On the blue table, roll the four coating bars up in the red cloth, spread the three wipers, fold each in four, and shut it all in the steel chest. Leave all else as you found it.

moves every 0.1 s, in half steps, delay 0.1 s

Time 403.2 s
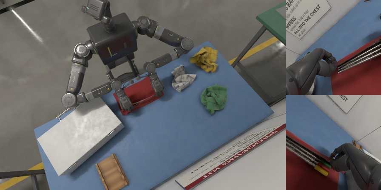C567 R463782343507599488547486413000t516545621i524555624m502553623r490543556l478542551e374738343 L512782369507599488453514587000t517453620i523442625m504448622r490457556l478458551e564736440

R495508509490500496500 L496508505491500495500
R494510510488500495500 L496510507490500494500
R494508510490500494500 L496510507490500494500
R494510513490500494500 L496510507488500495500
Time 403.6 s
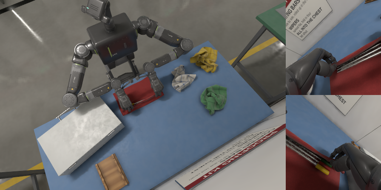C567 R463784344510598481546479414000t516545621i524555624m502553623r490543556l478542551e373740344 L512784369510598482454521586000t517453620i523442625m504448622r490457556l478458551e564739441

R494510513488500492500 L496510507488500495500
R495510512490500494500 L498510506490500494500
R494508510490500494500 L498508506490500494500
R496504507493500496500 L498504506493500496500
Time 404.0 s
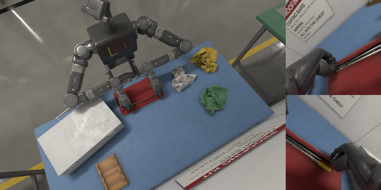C567 R462786346514595474545470416000t516545621i524555624m502553623r490543556l478542551e372744345 L511786370514596474455530584000t517453620i523442625m504448622r490457556l478458551e563742442

hold
Lm501509496
hold
Li497518493
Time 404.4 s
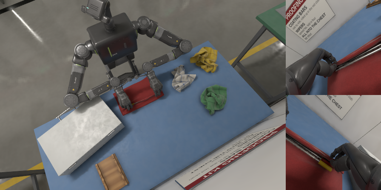C567 R462786346515595473545469416000t516545621i524555624m502553623r490543556l478542551e372744346 L511786371515595473455531584000t517453620i523442625m505448622r490457556l478458551e563742442

R500498500 Lt502478488m500509495
R501498498t503519490i497488495m503491495r500500501l500499501 L501498498t501483492i497515495m500506497r500500501l500500501
Rt501505498i499496498m503498499r500499504l501499504 L501498496t499497499i499507498m501500500r500500503l500500503
R501496496t499490503i500505501m502507502r500498508l501498507 L501496496t497512503i500498499m501491502r500501506l500501505
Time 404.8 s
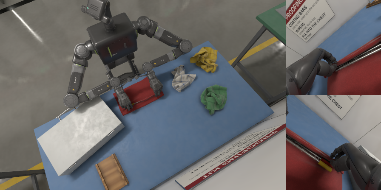C567 R462786346515595473545469416000t517545621i524556625m505554623r490542558l478541552e372744346 L512786370515595473455531584000t518453621i524442626m506448623r490457557l478458552e563742442

R501496496i500503501m501505502r500499505l500499504 L501496496t497512504i500500499m500493503r500502508l501502506
R502496494t498483503i499508501m501511502 L503496497t496518503i500494500m500488502l501502505
R503496497t499494501i500501500m501502501r500500502l500500502 L503496497t499507501i500497501m500497501r500502503
R503498497t499491500i500505500m500505500 L504496495t500507500i500493501m500494500r500501502
